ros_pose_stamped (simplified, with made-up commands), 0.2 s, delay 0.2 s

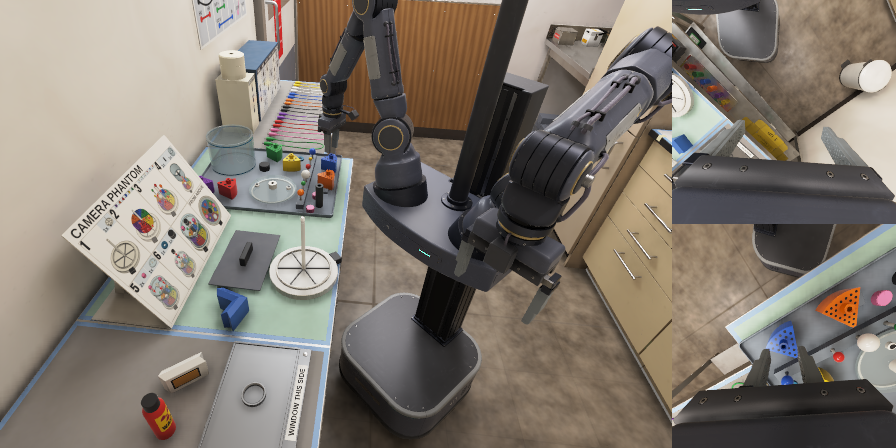R 48 -486 96, 0 0 -100, 95 32 0, 38. L 396 323 308, 0 0 -100, 0 100 0, 110. Base. Camera 854 459 758, -52 -58 -63, -76 64 4
right_pose: {position: {x: 0.0479, y: -0.4858, z: 0.0962}, orientation: {x: 0.585, y: 0.811, z: 0.000, w: 0.000}}
right_gripper: {position: 0.0380}
left_pose: {position: {x: 0.3964, y: 0.3228, z: 0.3075}, orientation: {x: 0.000, y: -1.000, z: 0.000, w: 0.001}}
left_gripper: {position: 0.1100}
base: {forward: 0.0000, left: 0.0000, turn_left: 0.000}

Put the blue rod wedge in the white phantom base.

right_pose: {position: {x: 0.0480, y: -0.4861, z: 0.0918}, orientation: {x: 0.589, y: 0.808, z: 0.000, w: -0.001}}
right_gripper: {position: 0.0270}
